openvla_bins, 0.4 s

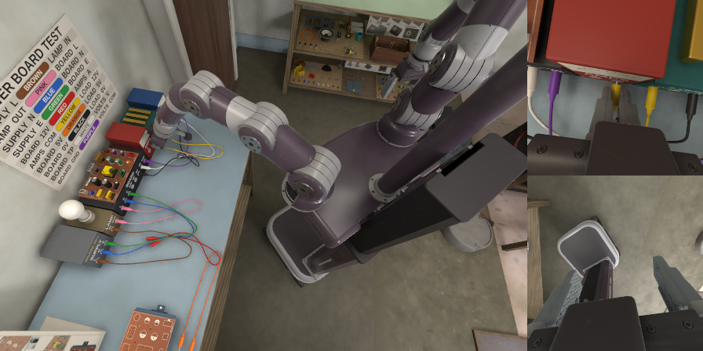R 492 -310 892, -3 44 90, 97 -20 13, 94. L -423 -125 963, -51 30 80, 19 -87 45, 11. Base. Camera 872, 4 -44 -90

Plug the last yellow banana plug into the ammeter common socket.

128 128 128 128 128 128 255 125 128 128 128 128 128 0 128 128 128
